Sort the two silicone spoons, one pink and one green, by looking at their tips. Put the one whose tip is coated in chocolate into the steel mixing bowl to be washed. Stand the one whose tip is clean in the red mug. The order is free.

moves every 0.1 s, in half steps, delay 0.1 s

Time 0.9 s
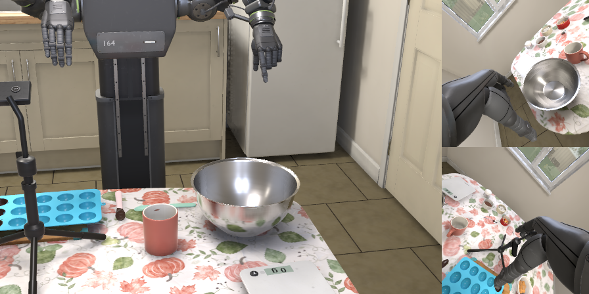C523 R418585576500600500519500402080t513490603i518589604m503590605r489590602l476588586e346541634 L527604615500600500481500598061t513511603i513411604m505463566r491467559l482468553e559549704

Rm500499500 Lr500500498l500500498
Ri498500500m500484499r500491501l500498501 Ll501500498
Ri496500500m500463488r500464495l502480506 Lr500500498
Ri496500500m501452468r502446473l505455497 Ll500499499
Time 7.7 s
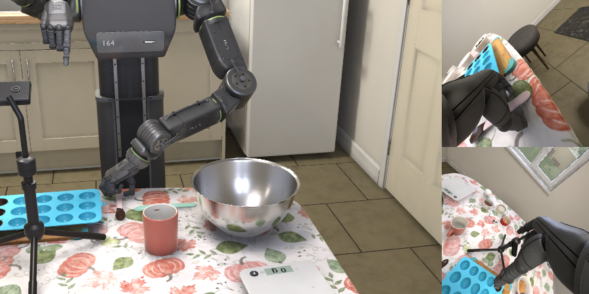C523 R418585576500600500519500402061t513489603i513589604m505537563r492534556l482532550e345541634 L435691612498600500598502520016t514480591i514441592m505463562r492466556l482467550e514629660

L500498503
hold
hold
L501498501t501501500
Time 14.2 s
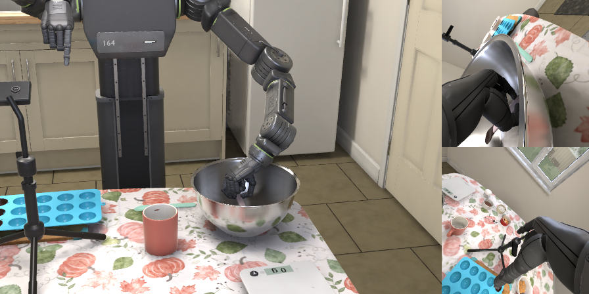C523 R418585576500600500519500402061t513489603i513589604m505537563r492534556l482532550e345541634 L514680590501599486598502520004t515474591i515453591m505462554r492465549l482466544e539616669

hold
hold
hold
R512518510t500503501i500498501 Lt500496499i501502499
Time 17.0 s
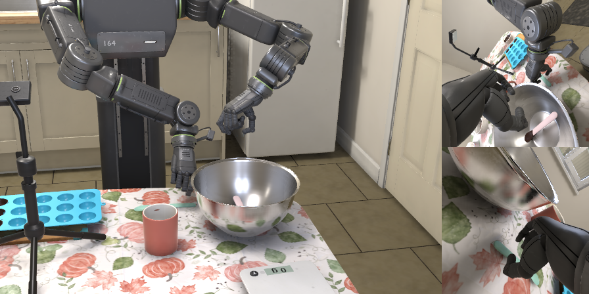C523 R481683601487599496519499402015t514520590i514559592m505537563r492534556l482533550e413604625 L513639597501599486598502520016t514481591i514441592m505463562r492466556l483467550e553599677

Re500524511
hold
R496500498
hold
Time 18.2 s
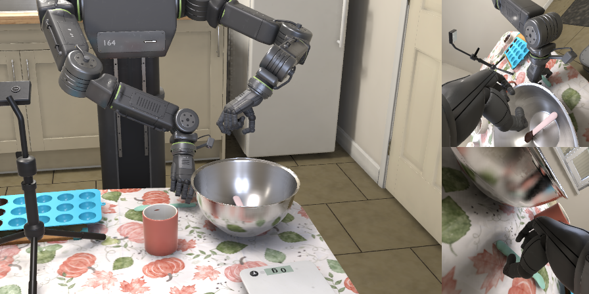C523 R481686600487599496519498402015t514520590i514559592m505537563r492534556l482533550e413610627 L513639597501599486598502520016t514481591i514441592m505463562r492466556l483467550e553599677

R497502503
R496506501e500514506
R497510500e498520510
R497512500e500522511
R497514503e501522513
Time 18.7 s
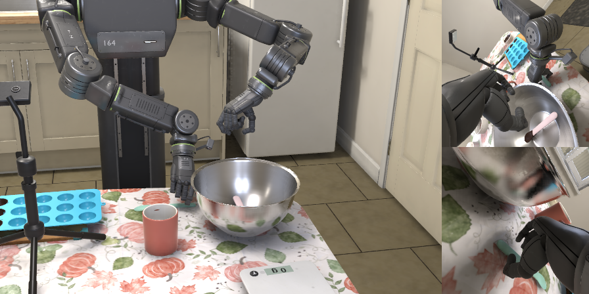C523 R481687599487599496519498402015t514520590i514559592m505537563r492534556l482533550e412611628 L513639597501599486598502520016t514481591i514441592m505463562r492466556l483467550e553599677

R499512501500500500500e501522513
R497512503e501522513
R497512500e501520513
R497514503e501520513
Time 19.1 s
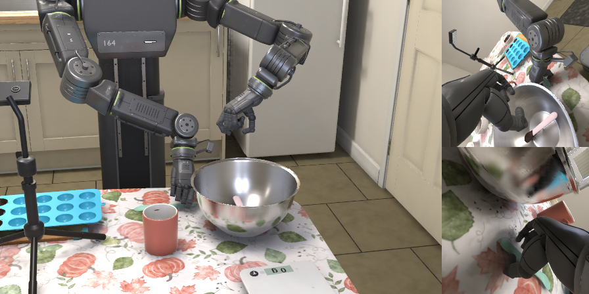C523 R481689599487599496519498402015t514520590i514559592m505537563r492534556l482533550e412615630 L513639597501599486598502520016t514481591i514441592m505463562r492466556l483467550e553599677

R499514501e502520514
R499512501e502520514
R499498501e503498500
hold
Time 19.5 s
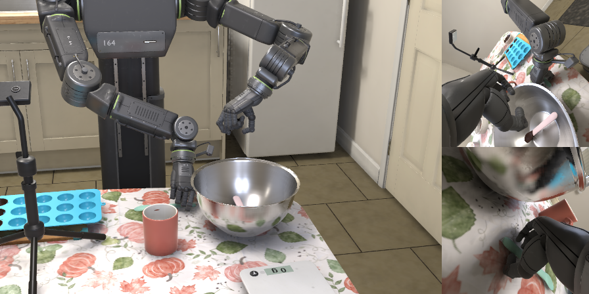C523 R481691599487599496519498402015t514520590i514559591m505537563r492534556l482533550e412618632 L513639597501599485598502520016t514481591i514441592m505463562r492466556l483467550e553599677

hold
hold
R497498503
hold
Ri500501500
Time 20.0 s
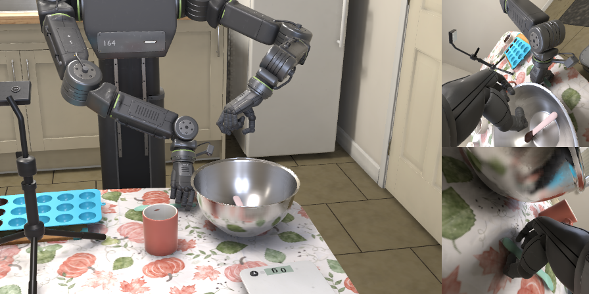C523 R481691599487599496519498402015t514520590i514559592m505537563r492534556l482533550e412617631 L513639597501599486598502520016t514481591i514441592m505463562r492466556l483467550e553599677

hold
Rt500502500i500498500e500508506
Rt501505500i501495500
hold
Ri501495500
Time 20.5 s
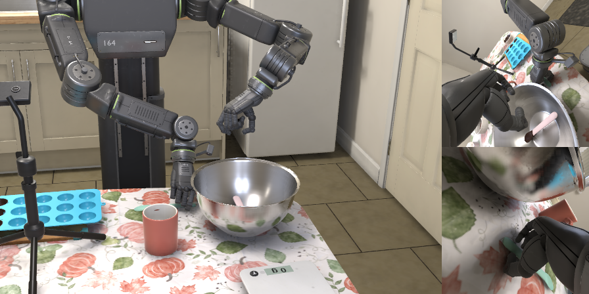C523 R481691599487599496519498402011t514522590i514557592m505537563r492534556l482533550e412618631 L513639597501599486598502520016t514481591i514441592m505463562r492466556l483467550e553599677

Ri500495500
Rt500501500i500495500
Rt500502500i500495500
R497498503t500503500i501495500
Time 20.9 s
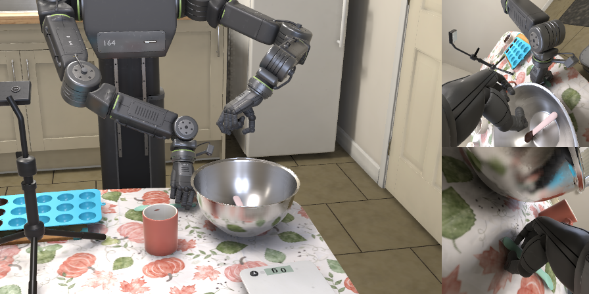C523 R481691599487599496519498402006t515525591i515551592m505537563r492534556l482533550e412618632 L513639597501599486598502520016t514481591i514441592m505463562r492466556l483467550e553599677

Rt500500499i500499499m500500499
Rt500502498i500497498m500500498r500500498l500500498
R499496501t500503498m500500497
R499482501t501504498i501496498r500500497l501500498
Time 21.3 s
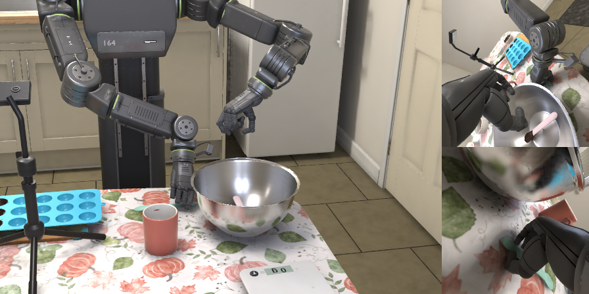C523 R481691600487599496519498402005t514525590i515550591m505537561r492534555l482533549e411618631 L513639597501599486598502520016t514481591i514441592m505463562r492466556l483467550e553599677

R499462501m500500497l501500498
R496436501500502492500r500500498
R494412500501504480500t500504499m500500497r500500498l500500498
R493394498502506468500r500500498l500500498e442442447
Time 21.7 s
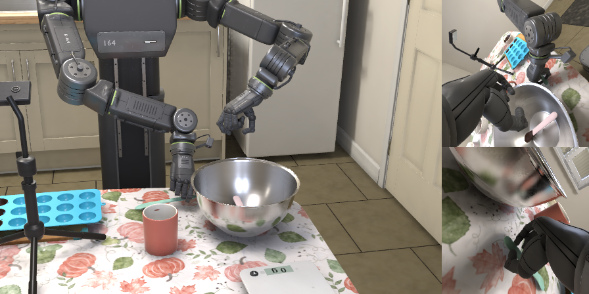C523 R481684600489599496518498402004t515526590i516549591m505537558r492533552l483533547e410616629 L513639597501599486598502520016t514481591i514441592m505463562r492466556l483467550e553599677

R493384498503506459500i501496498m500500497r500500498e435436449
R490384495503508456500
R492388491504508455500
R492394483504508455500m500501499r500501499l500501499
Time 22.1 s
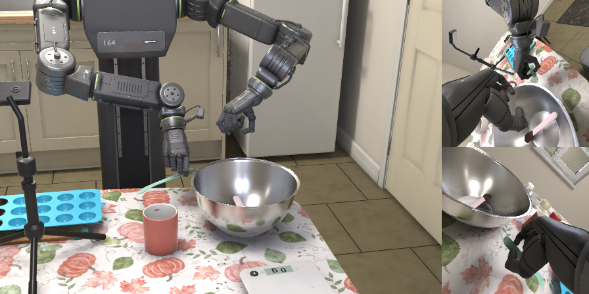C523 R480665599512599497513495401004t515526590i516549591m505537555r492533550l482533545e399606621 L513639597501599486598502520016t514481591i514441592m505463562r492466556l483467550e553599677

R492400474504508455500
R490408466503508456500
R490416457501508455500
R490424449503508453500i500496499r500501499l500501499
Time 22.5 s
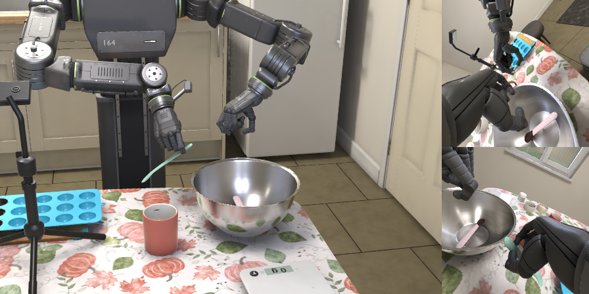C523 R480648594537593498507495400004t515526590i516549591m505538554r492534549l482534545e387602618 L513639597501599486598502520016t514481591i514441592m505463562r492466556l483467550e553599677

R490432440503508453500
R489440428503508453500
R490448419501508455500
R488458409501508455500
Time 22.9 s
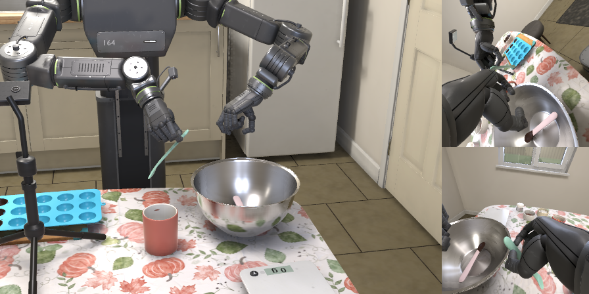C523 R480637583560580497501495400004t515526590i515549592m505538554r492535549l482535544e378601618 L513639597501599486598502520016t514481591i514441592m505463562r492466556l483467550e553599677

R489468401501508455500t501505499i501495498r499501499
R489474398501508455500
R489480398501508458500
R489484406501508460500
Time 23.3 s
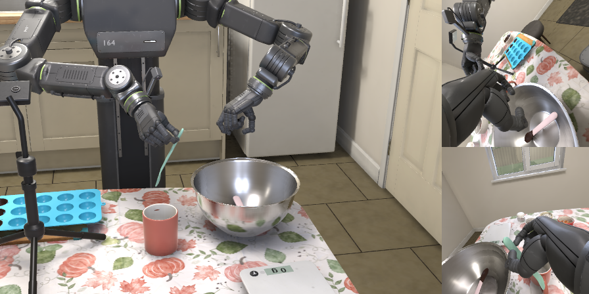C523 R479631566579562495496497400004t515527591i516549592m505538554r491536548l482535544e375604619 L513639597501599486598502520016t514481591i514441592m505463562r492466556l483467550e553599677

R491486418501506466500
R493490435501506472500
R494490450501504480500
R495494469499504487500
